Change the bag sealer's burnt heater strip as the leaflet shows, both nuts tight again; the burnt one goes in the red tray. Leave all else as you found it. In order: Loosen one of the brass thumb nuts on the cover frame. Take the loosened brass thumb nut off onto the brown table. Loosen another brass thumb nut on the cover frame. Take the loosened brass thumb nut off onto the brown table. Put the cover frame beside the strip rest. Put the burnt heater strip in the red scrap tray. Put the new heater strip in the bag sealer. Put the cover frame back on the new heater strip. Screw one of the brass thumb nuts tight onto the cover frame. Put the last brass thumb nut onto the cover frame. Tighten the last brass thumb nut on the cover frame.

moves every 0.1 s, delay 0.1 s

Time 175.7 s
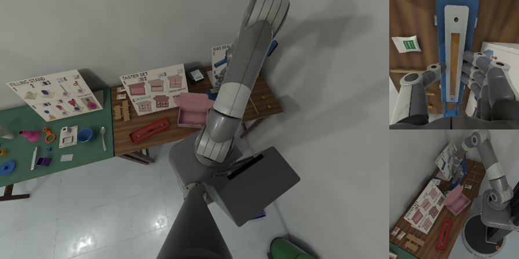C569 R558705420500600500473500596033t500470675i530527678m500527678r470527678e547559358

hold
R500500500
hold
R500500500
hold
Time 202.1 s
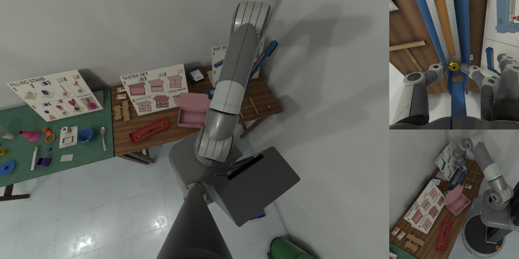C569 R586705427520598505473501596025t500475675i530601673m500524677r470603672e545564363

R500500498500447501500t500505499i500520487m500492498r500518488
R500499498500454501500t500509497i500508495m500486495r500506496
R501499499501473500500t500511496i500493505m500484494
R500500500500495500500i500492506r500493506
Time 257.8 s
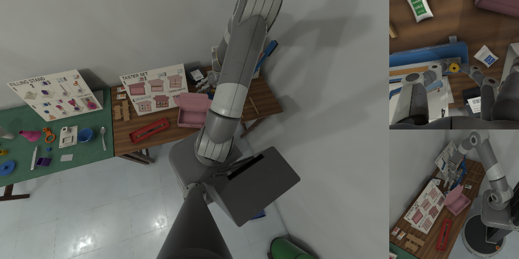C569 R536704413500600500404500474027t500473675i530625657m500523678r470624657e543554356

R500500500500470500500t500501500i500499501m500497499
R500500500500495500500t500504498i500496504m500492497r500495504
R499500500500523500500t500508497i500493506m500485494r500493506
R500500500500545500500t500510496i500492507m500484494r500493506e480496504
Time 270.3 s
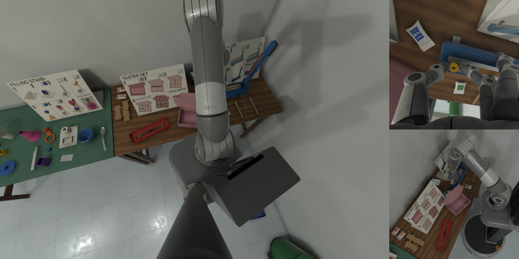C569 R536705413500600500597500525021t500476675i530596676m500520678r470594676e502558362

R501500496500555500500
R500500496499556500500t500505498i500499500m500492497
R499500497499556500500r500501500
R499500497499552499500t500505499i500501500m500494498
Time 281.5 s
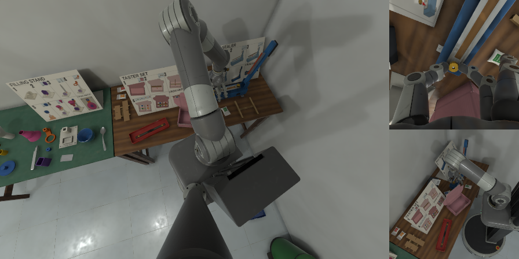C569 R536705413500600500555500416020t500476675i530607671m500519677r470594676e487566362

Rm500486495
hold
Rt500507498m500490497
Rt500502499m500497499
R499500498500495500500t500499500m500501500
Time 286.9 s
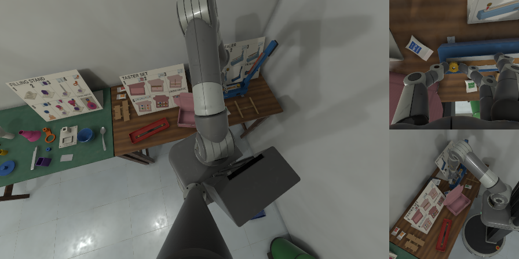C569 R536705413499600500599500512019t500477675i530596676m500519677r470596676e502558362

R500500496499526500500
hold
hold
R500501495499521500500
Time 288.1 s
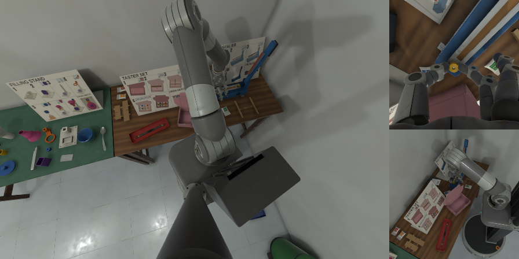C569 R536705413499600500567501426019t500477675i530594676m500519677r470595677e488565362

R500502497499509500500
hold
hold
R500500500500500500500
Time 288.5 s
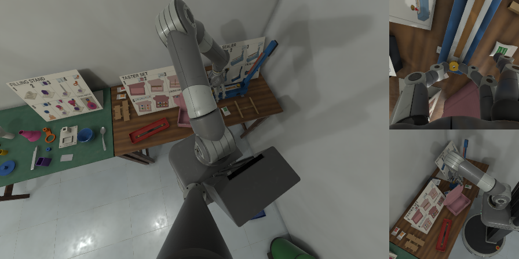C569 R536705413500600500554501416019t500477675i530594676m500519677r470595677e487566362

hold
hold
hold
Rt500515494m500477490
Rt500506498m500490497
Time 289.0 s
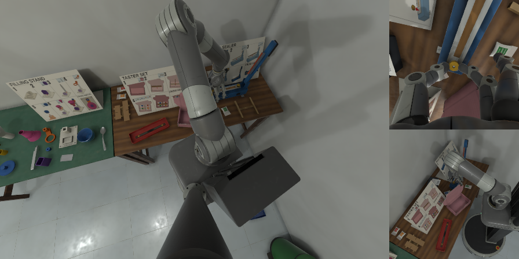C569 R536704413499600500554501416021t500476676i530594676m500521678r470595677e487566362

Rt500499500m500501500
Rt500498500m500502500
Rt500497500m500503500
Rt500496500m500503500
Rt500495500i500512494m500505500r500512493
Ri500517491r500517491
Ri500521488m500503500r500519489
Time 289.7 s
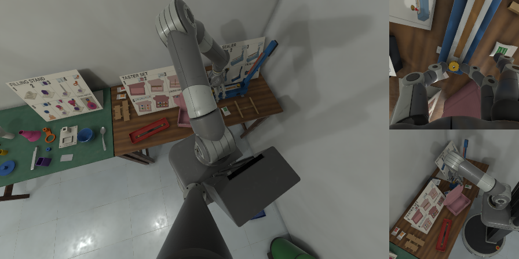C569 R536705413499600500554501416031t500471676i530600673m500525678r470601674e487566362

Rt500499500i500515491r500516489
Ri500512491
R500496499i500508493m500501500r500508493
R501490497t500497500m500503500r500506495
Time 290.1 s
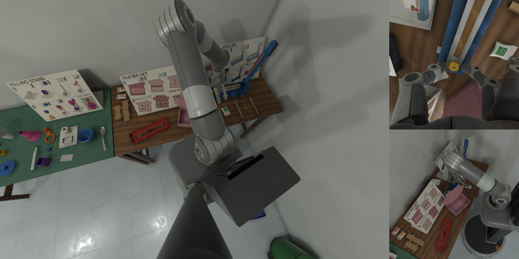C569 R536704413499600500554500416034t500470676i530620661m500527678r470619662e487566362

R501483497t500489500i500503497m500512500
R500477498t500483500m500517500
R501467493i500503497
R502456485i500503497
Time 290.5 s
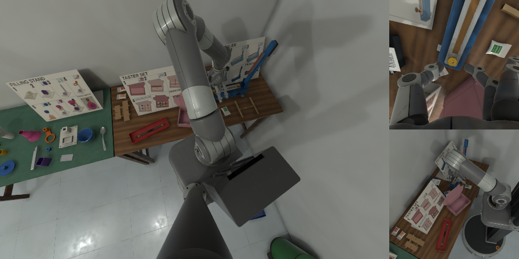C569 R536696411499600501554501416058t500459676i530617663m500540678r470625657e486558356

R503451475
R504452466
R504454462
R505454461i500506495
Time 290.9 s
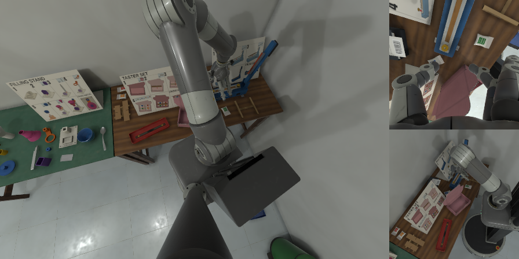C569 R537674399499600501554502416069t500453676i530615665m500545678r470625657e487541338

R505455463
R504459465
R503468473i500505496
R502478481i500505496
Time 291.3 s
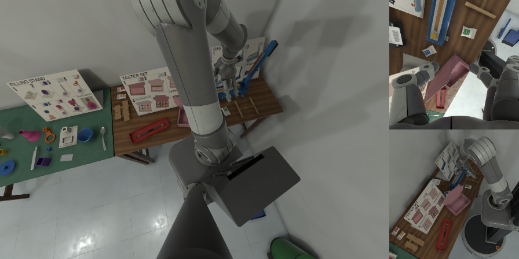C569 R539655384499600502554502416069t500453676i530618663m500545678r470625657e493528316

R501488490i500505496
R501496497498500499500i500504496
hold
hold
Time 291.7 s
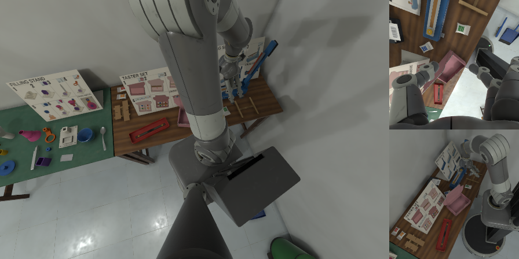C569 R540651380500600500554500416069t500453676i530623658m500545678r470625657e494526312

hold
hold
hold
hold
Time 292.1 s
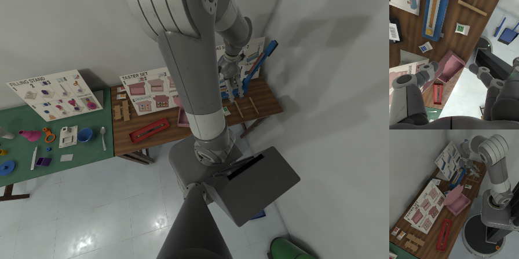C569 R540651380500600500554500416069t500453676i530624657m500545678r470625657e494526312

hold
hold
hold
hold
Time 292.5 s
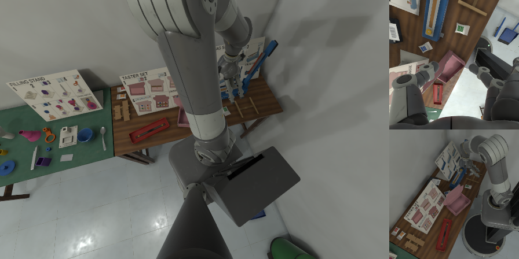C569 R540651380500600500554500416069t500453676i530624657m500545678r470625657e494526312

hold
hold
hold
hold
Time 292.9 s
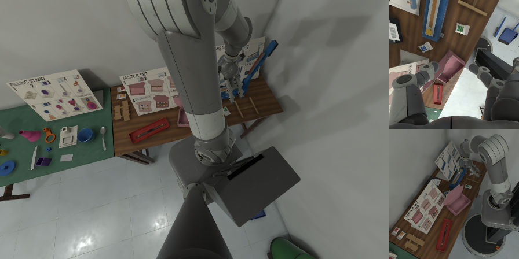C569 R540651380500600500554500416069t500453676i530624657m500545678r470625657e494526312

done
